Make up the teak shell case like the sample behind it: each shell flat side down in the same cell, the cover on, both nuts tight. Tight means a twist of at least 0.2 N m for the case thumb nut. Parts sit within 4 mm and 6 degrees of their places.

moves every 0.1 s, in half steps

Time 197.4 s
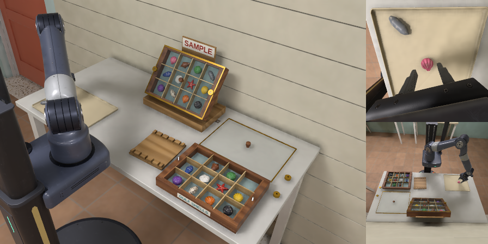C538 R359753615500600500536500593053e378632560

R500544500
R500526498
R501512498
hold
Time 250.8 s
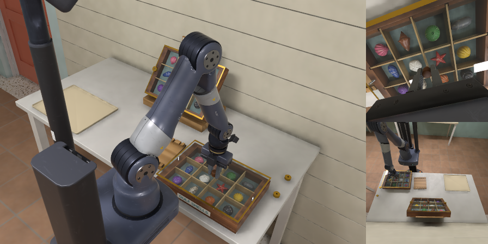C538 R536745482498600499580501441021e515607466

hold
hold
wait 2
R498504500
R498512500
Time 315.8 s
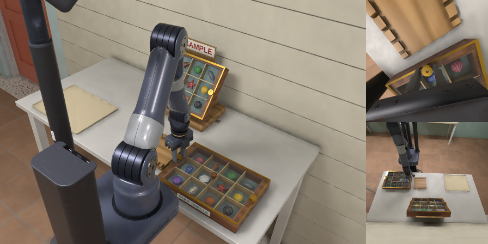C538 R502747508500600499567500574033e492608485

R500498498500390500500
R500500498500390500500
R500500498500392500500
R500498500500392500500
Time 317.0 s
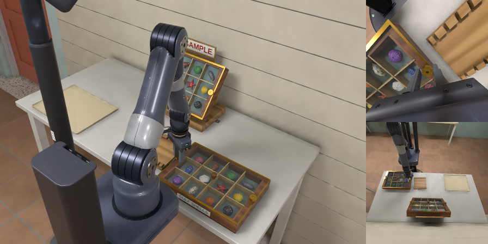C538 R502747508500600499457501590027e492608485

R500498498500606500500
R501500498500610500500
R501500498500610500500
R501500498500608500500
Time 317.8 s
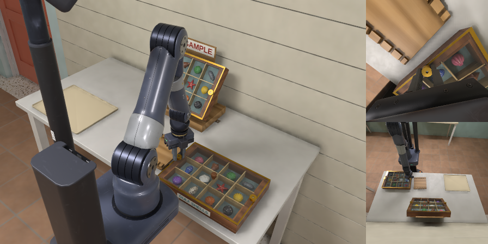C538 R502747508500600499593501538024e492608485

R501498496500610500500
R501500496500610500500
R501500496500610500500
R501500496500608500500
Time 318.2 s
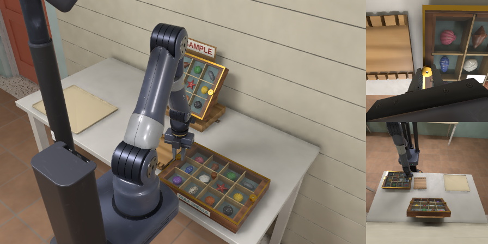C538 R502747508500600499591500458024e492608485

R501500496500608500500
R499498496500608500500
R499498496500610500500
R499500496500610500500
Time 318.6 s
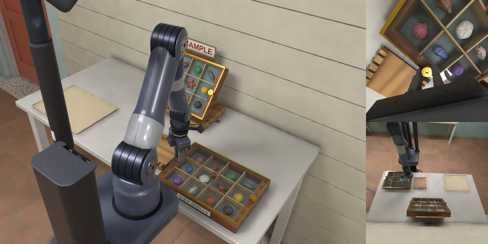C538 R502747508500600499532500405024e492608485

R499500496500610500500
R499500496500608500500
R499500496500610500500
R500498498500610500500
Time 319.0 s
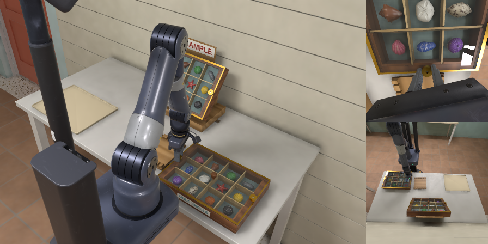C538 R502747508500600499453499412024e492608485

R500500498500608500500
R500500498500610500500
R500500498500610500500
R500500498500604500500
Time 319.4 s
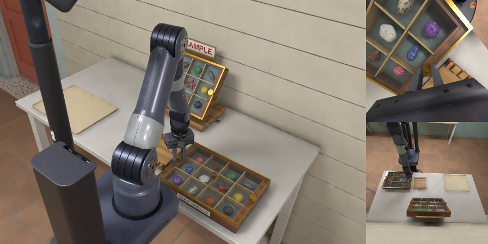C538 R502747508500600499404500473024e492608485

R500500498500586500500
R500498498500562500500
R500498498500534500500
hold
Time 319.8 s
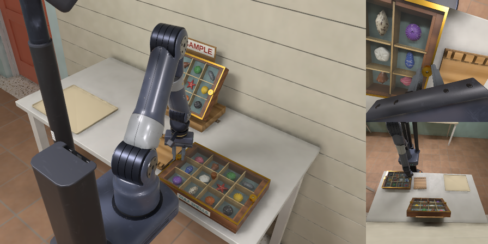C538 R502747508500600499401500511024e492608485

hold
R500498498500478500510
R500498498500452500509
R500498498500422500500
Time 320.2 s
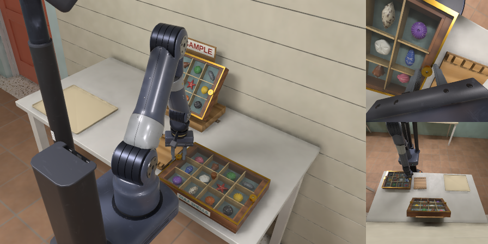C538 R502747508500600499401500487033e492608485

R502500500500402500500
R502500500500394500500
R500500498500392500500
R500498498500390500500
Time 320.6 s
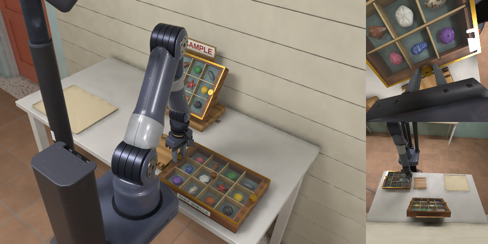C538 R502747508500600499439499420033e492608485

R500498498500390500500
R501500498500392500500
R501500498500392500500
R500500500500392500500
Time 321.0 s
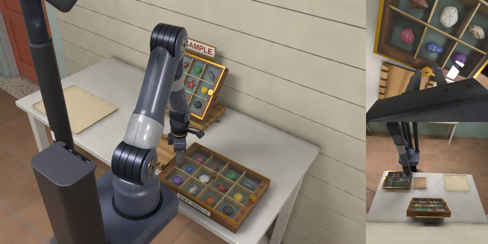C538 R502747508500600499516499401033e492608485

R500498500500392500500
R500498498498392500500
R501498498498390500500
R500500498500390500500
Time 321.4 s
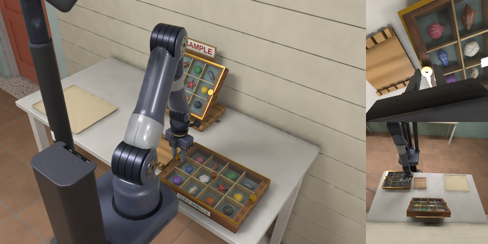C538 R502747508500600499583499444033e492608485

R500500498500390500500
R500500498500390500500
R502500500500390500500
R501498498500392500500
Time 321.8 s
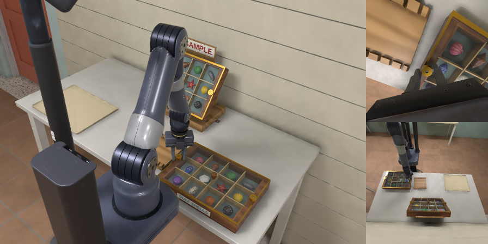C538 R502748508500600499597500522033e492608485

R500498498500392500500
R500498498500392500500
R500500498500390500500
R501500498500390500500
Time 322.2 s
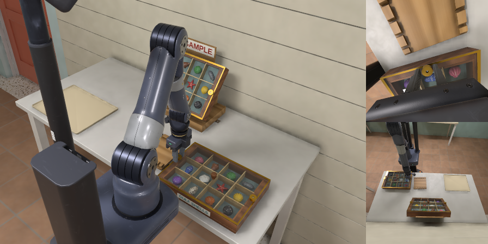C538 R502747508500600499551501586033e492608485

R501500498500390500500
R500498500500390500500
R500498500500390500500
R500500498500390500500
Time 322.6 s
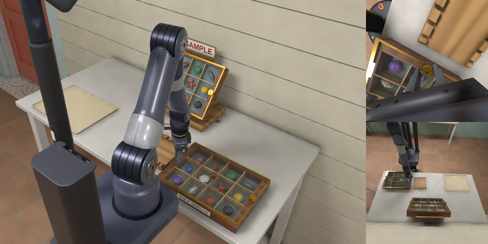C538 R502747508500600499472501596033e492608485

R500500498500396500500
R500498498500414500500
R501498498500442500483
R501500498500488500500
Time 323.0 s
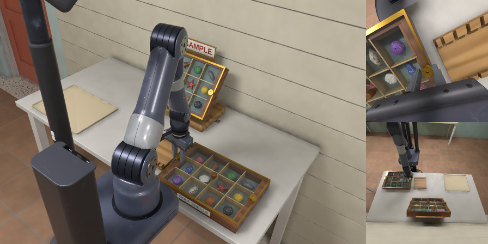C538 R502747508500600499427501568027e492608485

R500500498500536500500
R501500498500576500500
R501500498500598500500
R501500498500608500500
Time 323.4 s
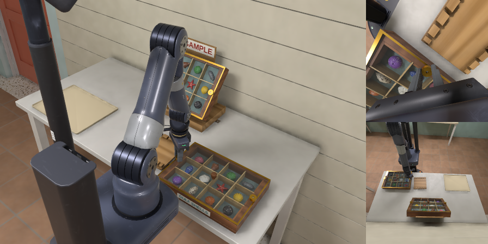C538 R502747508500600499475501597024e492608485

R501500498500610500500
R501500498500612500500
R501500498500610500500
R501500498500608500500
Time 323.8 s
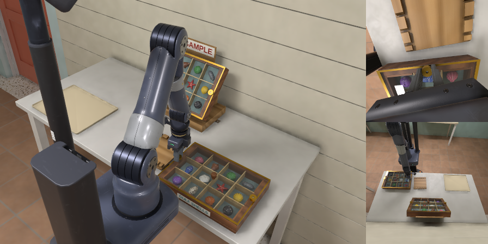C538 R502747508500600499553501584024e492608485

R501500496500610498500
R501500496500612498500
R501500496500612500500
R501500496500610500500
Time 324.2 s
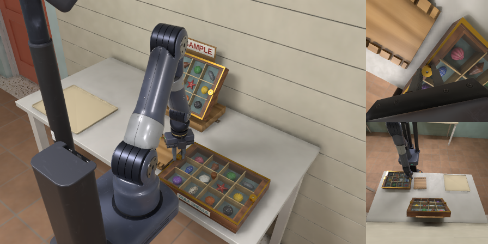C538 R502747508500600499598500519024e492608485

R501500496500610500500
R501500496500610500500
R501500496500610500500
R501500496500610500500
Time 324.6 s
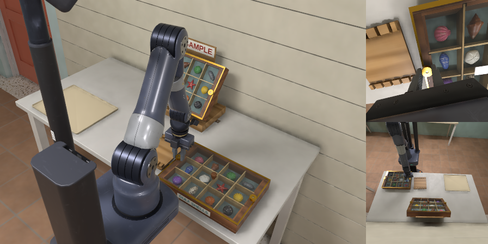C538 R502748508500600499581500441024e492608485

R499500496500610500500
R499500496500610500500
R499500496500610500500
R499500496500610500500
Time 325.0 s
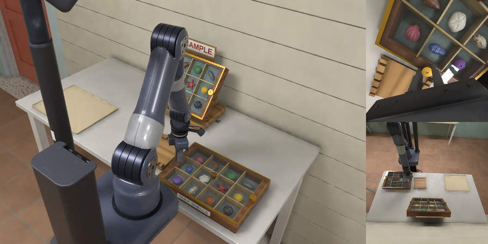C538 R502748508500600499513499401024e493608485

R499500496500610500500
R499500496500610500500
R500500498500610500500
R500500498500610500500
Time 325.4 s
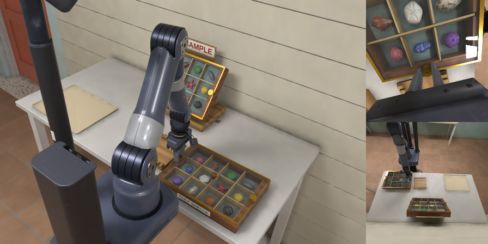C538 R502748508500600499437499423024e493608485

R500500498500610500500
R500500498500610500500
R500500498500604500500
R500500498500586500500
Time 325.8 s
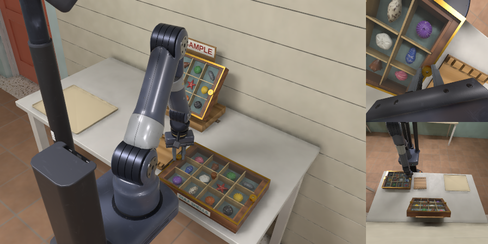C538 R502748508500600499401500490024e492608485

R500500498500564500500
R500500498500534500500
hold
hold
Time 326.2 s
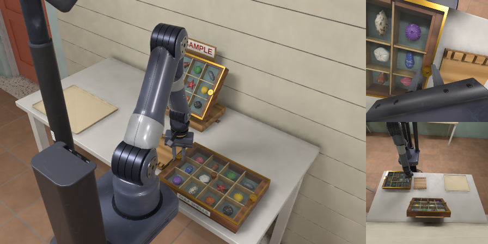C538 R502748508500600499401500511024e492608485

R500500498500480500510
R500500498500456500509
R500500498500430500500
R502498500500410500500
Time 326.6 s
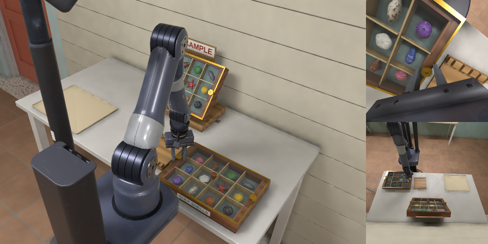C538 R502748508500600499404500473033e492608485

R502498500500400500500
R500498500500400500500
R500500498500400500500
R500500498500400500500
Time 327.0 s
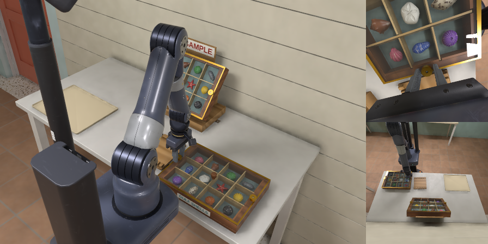C538 R502748508500600499448499414033e492608485

R501500498500400500500
R501498498500400500500
R500498498500400500500
R500500498500398500500
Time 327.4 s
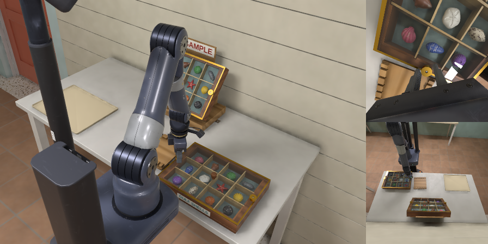C538 R502748508500600499521499402033e492608485

R500500500500400500500
R502500500500404500500
R500498498500422500500
R500498498500446500483
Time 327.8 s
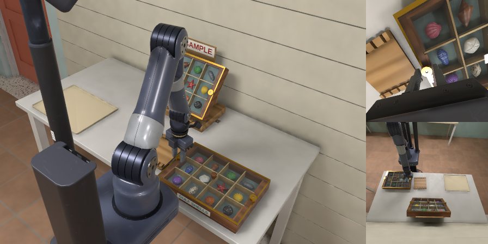C538 R502748508500600500575500434033e492608485

R500498498500490500500
R501500498500532500500
R501500498500566500500
R501500498500586500500
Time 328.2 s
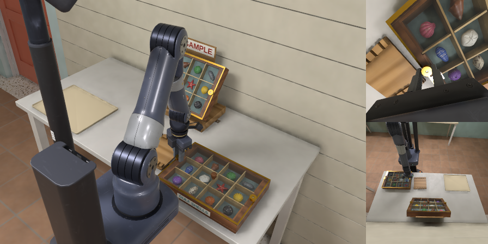C538 R502748508500600499553499415025e492608485

R501500498500596500500
R501500498500598500500
R501500498500598500500
R501500498500594500500
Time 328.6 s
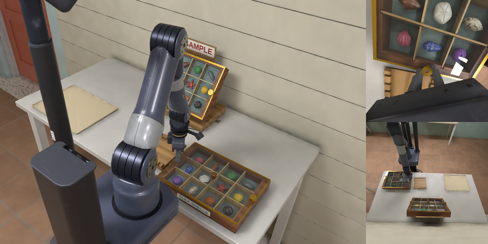C538 R502748508500600499484499401025e492608485

R501500498500578500500
R501500498500556500500
R501500498500532500500
hold
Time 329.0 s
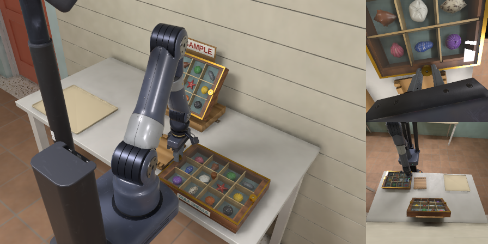C538 R502748508500600499452499412025e492608485

hold
R501500496500542500500
R501500496500578500500
R501500496500560500500
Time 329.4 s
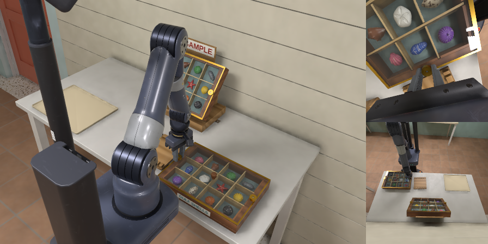C538 R502748508500600499425499434025e492608485

hold
hold
hold
R500500498500542500500
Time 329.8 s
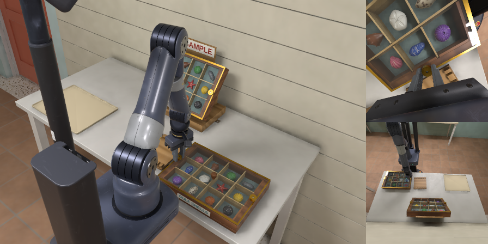C538 R502748508500600499421499439024e492608485

R500500498500578500500
R500500498500560500500
hold
hold
